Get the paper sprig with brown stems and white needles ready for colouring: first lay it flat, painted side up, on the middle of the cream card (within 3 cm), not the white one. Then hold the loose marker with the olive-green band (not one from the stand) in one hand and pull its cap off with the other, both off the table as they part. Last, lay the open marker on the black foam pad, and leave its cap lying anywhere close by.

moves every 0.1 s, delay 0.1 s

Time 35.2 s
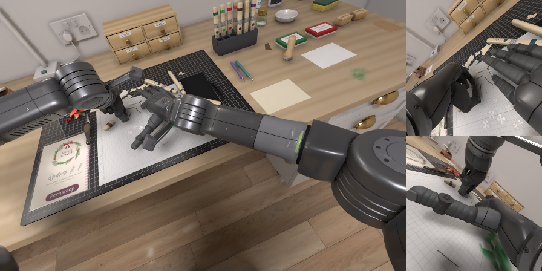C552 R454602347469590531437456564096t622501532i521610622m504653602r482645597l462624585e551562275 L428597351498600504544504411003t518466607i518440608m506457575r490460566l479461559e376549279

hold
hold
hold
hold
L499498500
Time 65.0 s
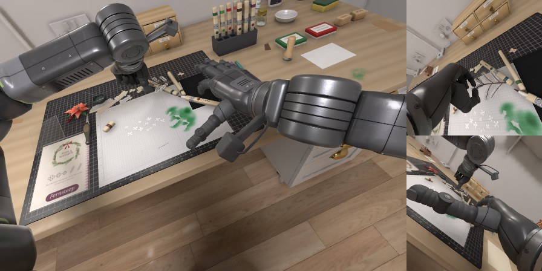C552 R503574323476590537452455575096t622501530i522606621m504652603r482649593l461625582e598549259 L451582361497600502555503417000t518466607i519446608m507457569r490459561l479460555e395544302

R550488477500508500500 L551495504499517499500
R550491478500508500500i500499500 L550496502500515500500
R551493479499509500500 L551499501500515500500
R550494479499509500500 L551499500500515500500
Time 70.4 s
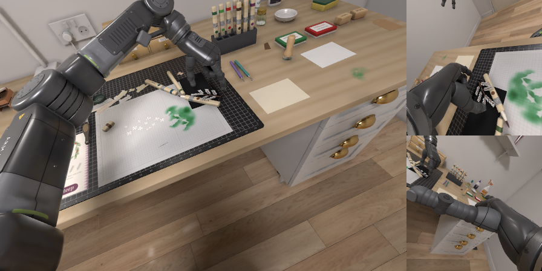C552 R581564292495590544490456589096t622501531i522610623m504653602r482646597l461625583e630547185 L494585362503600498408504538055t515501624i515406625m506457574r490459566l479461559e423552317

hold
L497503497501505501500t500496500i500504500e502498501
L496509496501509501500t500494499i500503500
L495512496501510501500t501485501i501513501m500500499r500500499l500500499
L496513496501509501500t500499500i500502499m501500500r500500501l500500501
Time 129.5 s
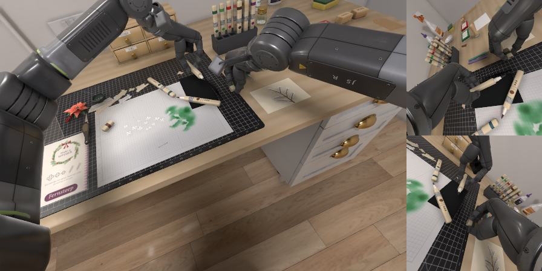C553 R508586354495599515467484593011t514533625i524558626m506560626r490543556l478542551e574540266 L479579373499600499417499445008t513466624i524445625m507443626r490457555l478458551e406547307

R498510499 L498525500
R499508499 L500522499
R499506499 L501517499501500500500
R499504499 L501511499
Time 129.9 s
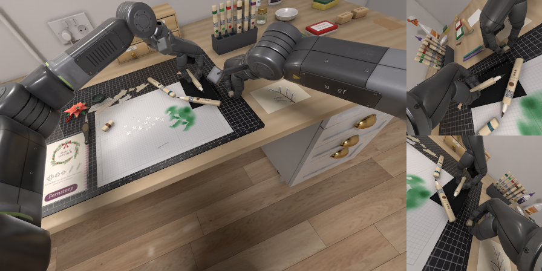C553 R507591354495599515467484593011t514533625i524558626m506560626r490543556l478542551e573543267 L478589374498600503414500449008t514466624i524445626m507443626r490457555l478458551e404552306

R500501499 L500505499e500499500
hold
Rt503521493
hold
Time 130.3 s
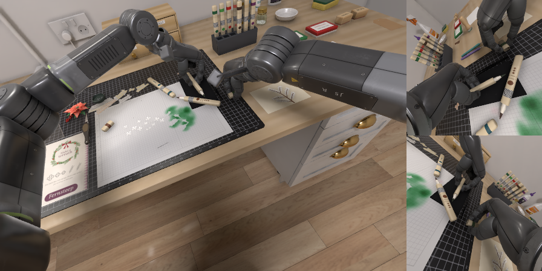C553 R507592354495599515467484593011t515533625i524558626m506560626r490543556l478542551e573544267 L478592374498600504414500449008t514466624i524445626m507443626r490457555l478458551e403552306

hold
hold
R500499498 L501498499500494500500
L500498500500489500500
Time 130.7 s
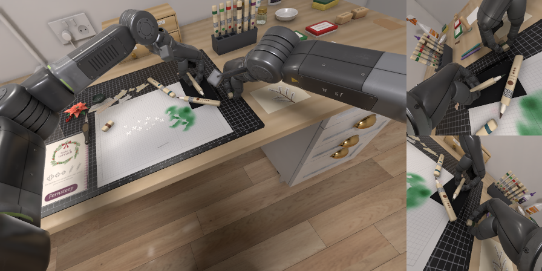C553 R507592354495599515467484593011t516533625i524558626m506560626r490543556l478542551e573544267 L478592374498600504414500449008t514466624i524445626m507443626r490457555l478458551e403552306

L500498500500491500500
R501499499
hold
hold
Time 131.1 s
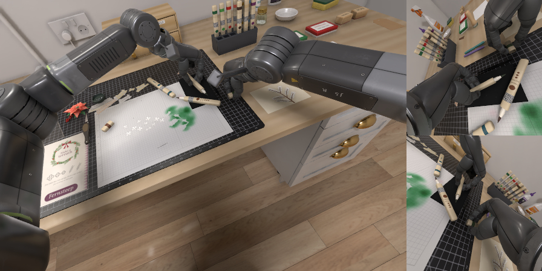C553 R507592354495599515467484593011t516533625i524558626m506560626r490543556l478542551e573544267 L478592374497600503420500440008t514466624i524445626m507443626r490457555l478458551e403552306

hold
hold
Lt503480493i498507497
hold
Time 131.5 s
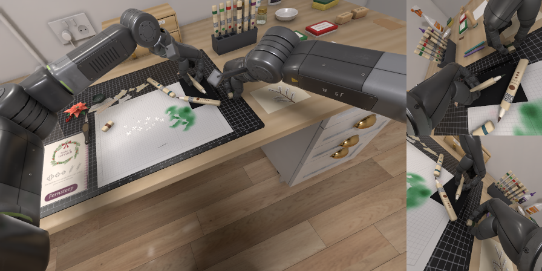C553 R507592354495599515467484593011t516533625i524558626m506560626r490543556l478542551e573544267 L478592374497600503420500440008t514466624i524445626m507443626r490457555l478458551e403552306

hold
hold
hold
hold
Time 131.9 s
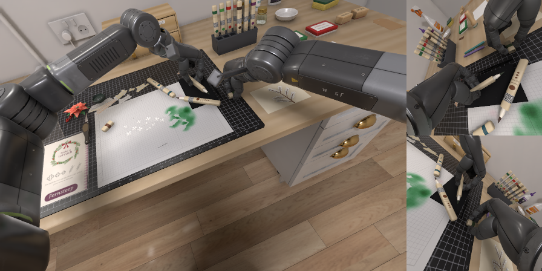C553 R507592354495599515467484593011t516533625i524558626m506560626r490543556l478542551e573544267 L478592374497600503420500440008t515466624i523444626m507444626r490457555l478458551e403552306

Rt501518494i498492498m499491496 Lt502483494m499510495
Rt500508498i499497499m500496498 Lt501493498i500503499m499504498
Rt500499500i500500499m500501500 Lt500501500i500499500m500499500
Ri500501500 Li500499500
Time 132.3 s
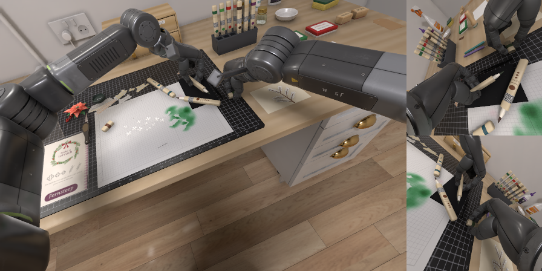C553 R507592354495599515467484593012t516533625i524559626m506560626r490543556l478542551e573544267 L478592374497600503420500440009t516467624i523443626m507443626r490457555l478458551e403552306

Rt500498500i500501500m500501500 Lt500501500i499498500m500498500
Rt500498500i500502500m500502500 Lt500502500i500498500m500498500
Rt500495500i500505500m500504500 Lt500504500i500495500m500495500
Rt500489499i500510499m500509499r500499504l500500503 Lt500509500i500489500m500489500r500501502l500501501
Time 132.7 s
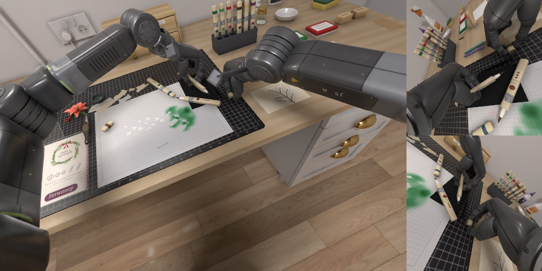C553 R507592354495599515467484593016t516531625i524561626m506563626r490543556l478542551e573544267 L478592374497600503420500440014t515469624i523441626m507441626r490457555l478458551e403552306

Rt499488499m500507499l501498505 Li500489500m500489499r500502506l501502505
Rt499489500r501497504l501497504 Lt500504500r500502504l500502504
Ri500501500r500499505l501498504 Li501497500r500502506l501502504
Rr500499505l500499504 Lr500501505l501502503
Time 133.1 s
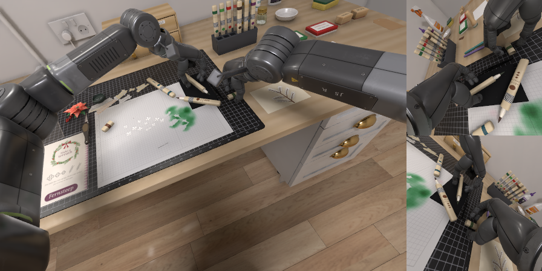C553 R507592354495599515467484593034t515522624i524571625m506570625r490540561l479540556e573544267 L478592374497600503420500440032t515477624i523430626m507429625r490459560l478460555e403552306

Rr500501503l500500503
Rr500500502
Rt499498500 Lm499501500r500500502l500499501
Rt499499501r500500501
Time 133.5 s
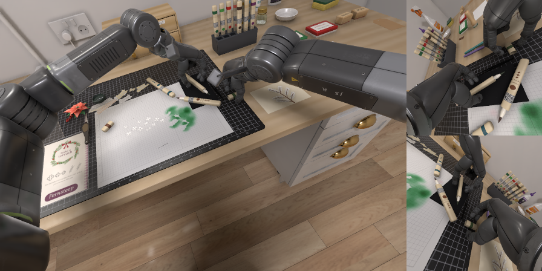C553 R507592354495599515467484593035t515520624i524570625m506571625r490540565l478539559e573544267 L478592374497600503420500440032t515476624i524429626m507429625r490460565l479462558e403552306

R500499499t499500501 Ll500499501
R500495499 L500493499l500500501
R501488499t499501500 L500486499l500500501
R501477496t500502500 L500476497
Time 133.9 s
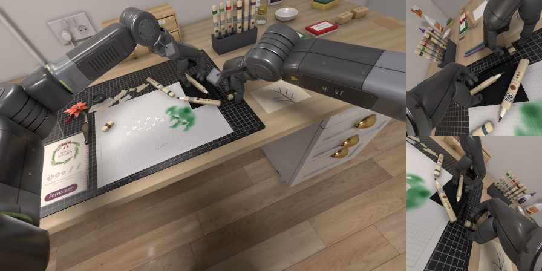C553 R507591354495599515467485593035t514520625i524570625m506571625r490540566l478539559e572543267 L478590374497600503420500440032t515476624i524429626m506430625r490460566l479461559e403552306

R501469493t501503500 L500470493
R504465484 L497464484
R506463474 L494462474
R508463467 L492463467
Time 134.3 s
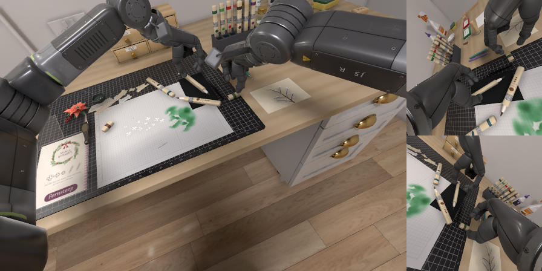C553 R508579350495599515467484593032t515523625i524570625m506571625r490540566l478539559e575537265 L477578370498600503420500440032t515476624i524429626m506430625r490460566l478461559e402548305

R508466465 L492467465
R508471467 L492471467e486490490
R507475470 L493475471e487490490
R506479475 L494478475
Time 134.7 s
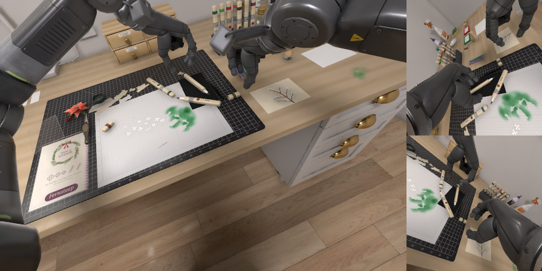C552 R515566341495599516467484593032t515523625i524570625m506571625r490540566l478539559e588529263 L478566361497600504420500441032t515476624i524429626m506430625r490460566l478461559e399544305

R505481479 L496481479
R503488487 L498488487
R501495494 L500495494
hold
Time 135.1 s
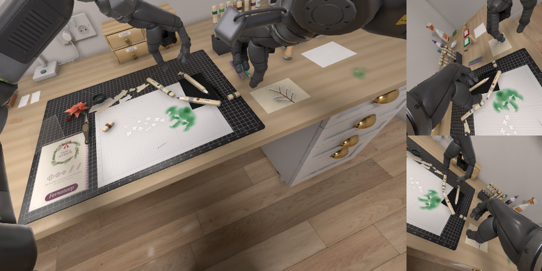C552 R517560334495599515467484593032t515523625i524570625m506571625r490540566l478539559e592525258 L476560354497600504420500441032t515476624i524429626m506430625r490460566l478461559e396542302

R501499499
hold
hold
L500498499
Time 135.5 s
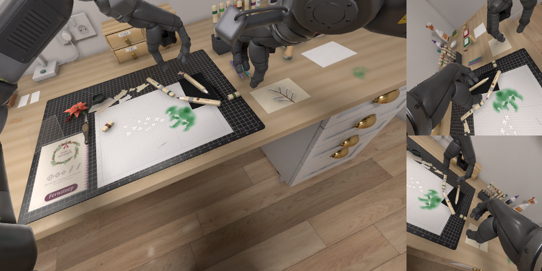C553 R513560330495599515467484593032t515523625i524570625m506571625r490540566l478539559e589524255 L472559350497600503420500440032t515476624i524429626m506430625r490460566l478461559e392541298

R501498499 L500498499
hold
L501498499
hold
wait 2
